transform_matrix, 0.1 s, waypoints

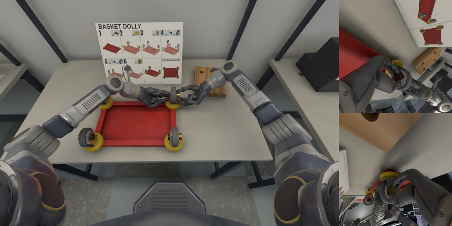R 535 -47 86, 0 100 0, -42 -1 -91, 20, tips 15 29 124, 24 64 124, 6 65 124, -10 42 59, -22 41 53. L 533 13 86, 0 -100 0, -22 0 98, 18, tips 16 -30 124, 24 -64 125, 5 -63 125, -10 -43 56, -22 -41 51. Base. Head 0 57. Camera 103 0 599, 54 0 -84, 0 -100 0
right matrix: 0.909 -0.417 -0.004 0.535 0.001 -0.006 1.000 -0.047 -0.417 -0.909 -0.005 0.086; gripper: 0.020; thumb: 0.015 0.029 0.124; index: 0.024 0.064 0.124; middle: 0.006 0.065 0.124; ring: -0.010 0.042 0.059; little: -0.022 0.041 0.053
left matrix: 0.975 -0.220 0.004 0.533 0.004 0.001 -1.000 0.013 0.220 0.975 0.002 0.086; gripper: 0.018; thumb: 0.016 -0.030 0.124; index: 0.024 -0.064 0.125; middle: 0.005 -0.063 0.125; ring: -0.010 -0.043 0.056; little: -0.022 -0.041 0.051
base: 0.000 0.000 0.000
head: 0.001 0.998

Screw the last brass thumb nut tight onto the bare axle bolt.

right matrix: 0.878 -0.479 -0.012 0.534 0.008 -0.011 1.000 -0.046 -0.479 -0.878 -0.006 0.086; gripper: 0.005; thumb: 0.015 0.031 0.124; index: 0.023 0.064 0.124; middle: 0.006 0.064 0.124; ring: -0.010 0.042 0.058; little: -0.021 0.041 0.054
left matrix: 0.965 -0.262 0.008 0.534 0.007 -0.002 -1.000 0.014 0.262 0.965 0.000 0.086; gripper: 0.004; thumb: 0.015 -0.045 0.119; index: 0.023 -0.056 0.123; middle: 0.006 -0.057 0.122; little: -0.021 -0.041 0.051
head: 0.004 0.989
